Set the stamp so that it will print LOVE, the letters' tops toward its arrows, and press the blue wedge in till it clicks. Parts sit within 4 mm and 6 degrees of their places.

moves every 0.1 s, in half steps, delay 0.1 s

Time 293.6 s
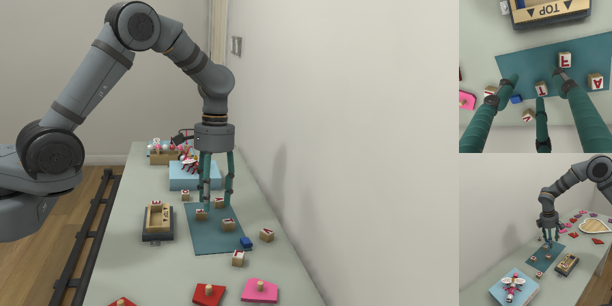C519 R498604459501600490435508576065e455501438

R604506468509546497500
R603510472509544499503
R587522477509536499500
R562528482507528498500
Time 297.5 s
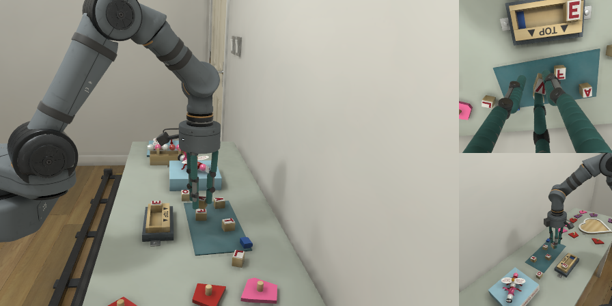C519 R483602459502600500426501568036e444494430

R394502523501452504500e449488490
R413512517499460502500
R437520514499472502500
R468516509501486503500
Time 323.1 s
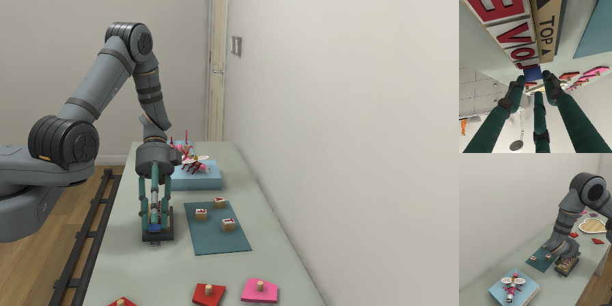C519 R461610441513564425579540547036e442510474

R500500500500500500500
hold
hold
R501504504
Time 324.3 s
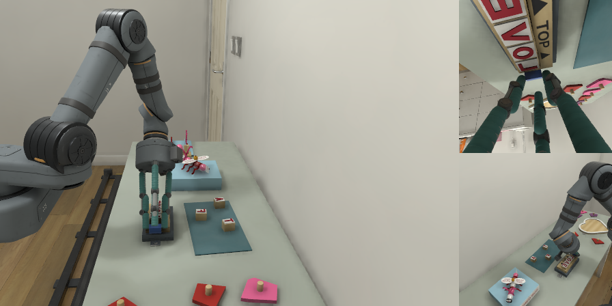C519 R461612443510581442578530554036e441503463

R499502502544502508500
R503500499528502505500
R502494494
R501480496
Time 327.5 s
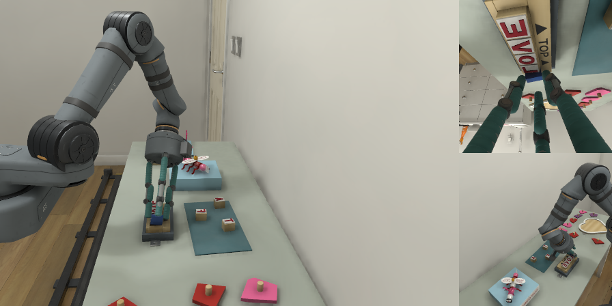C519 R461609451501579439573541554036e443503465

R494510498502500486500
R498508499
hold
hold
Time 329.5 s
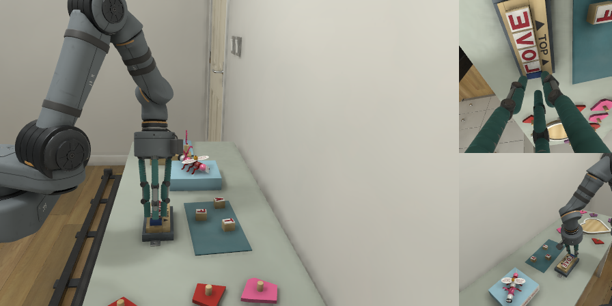C519 R460608450505596472577514563028e435492439

R500502500534502506500
R501502498532500506500
R501500498522500503500
hold
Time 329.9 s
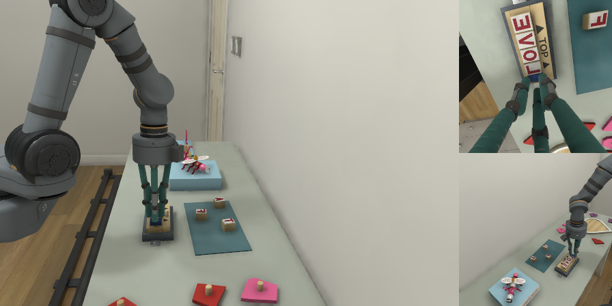C519 R460609449501600496577502564020e433490425

hold
R500500500497500501480
hold
hold
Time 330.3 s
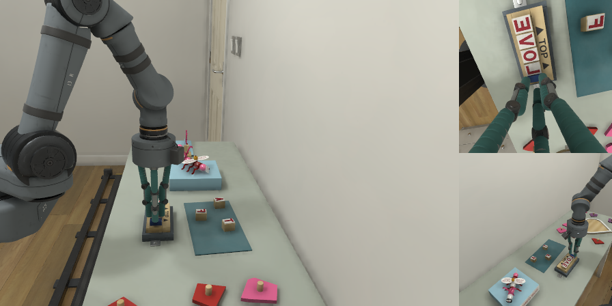C519 R460609449500600500577500564019e432490424

hold
hold
hold
R500502500
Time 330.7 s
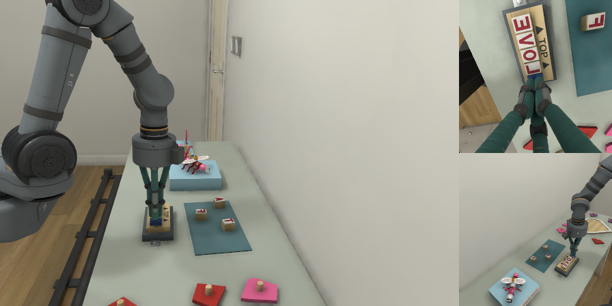C519 R460609449500600500577500564002e432490424

R500510500
R500520500
R500522500
R500518500
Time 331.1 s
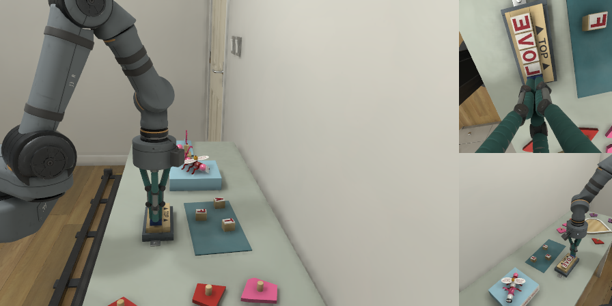C519 R460611449500600500577500564002e434491425

R500520500
R500526500
R500528500
hold
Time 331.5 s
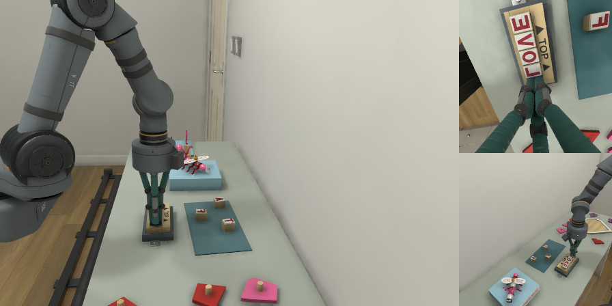C519 R460612449501600500577499564002e435491426

hold
R500508500
R500490500
R500472500
R498456499500500500540
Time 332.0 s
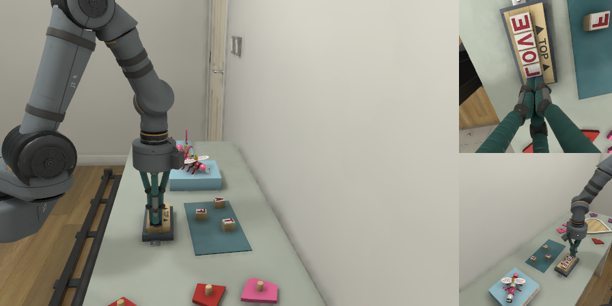C519 R460611450500600500577500564002e434491425

R499450504
R499448510500500500540
R498448512500500500540
R498446512500500500540
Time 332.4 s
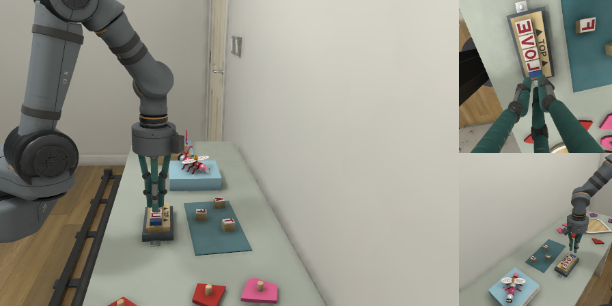C519 R460601450500600500577500564019e428488420

R498446512499500502540
R498452512499500502540
R500470506500500500540
R499490502500500500540
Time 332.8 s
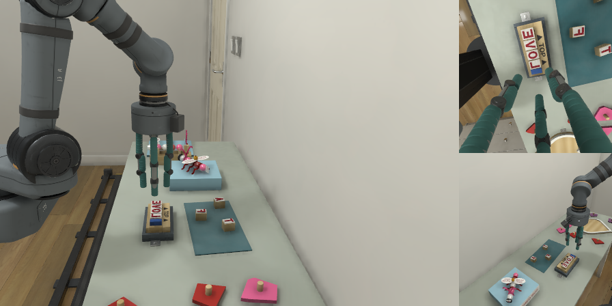C519 R460590453500600500577500564054e423487417

R500500500500500500540
R500502500500500500540
R500500500500500500540
R500500500500500500538
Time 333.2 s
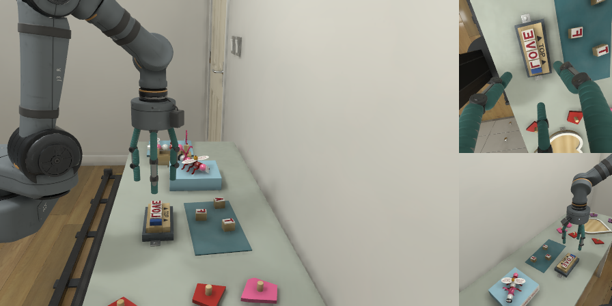C519 R459588453500600500577500564090e422486416

hold
hold
hold
hold
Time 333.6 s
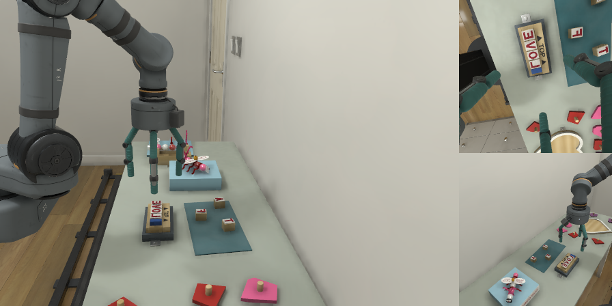C519 R459588453500600500577500564126e422486416

hold
hold
hold
hold
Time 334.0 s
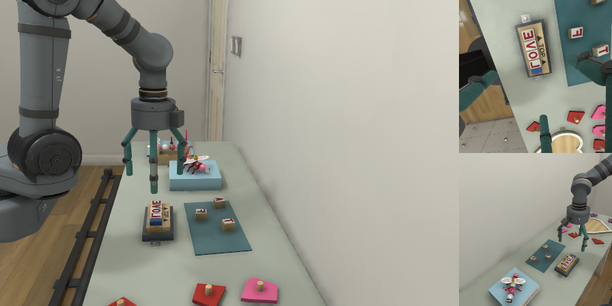C519 R459588453500600500577500564128e422486416

hold
hold
hold
hold
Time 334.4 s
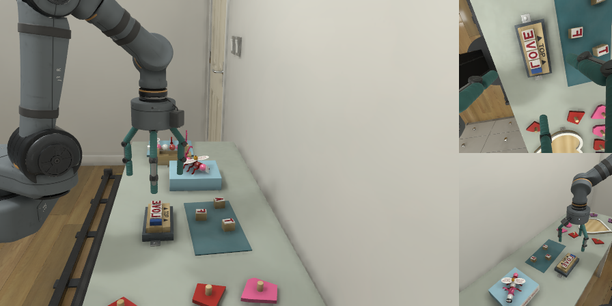C519 R459588453500600500577500564128e422486416

done
